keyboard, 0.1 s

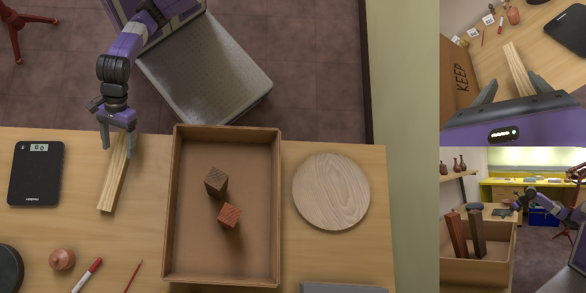R -321 1051 262, -11 73 -68, -92 19 35, 80. Camera 1925, 0 97 25, 100 1 0

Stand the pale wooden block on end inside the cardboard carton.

> a3 f4 w2 q2 j3
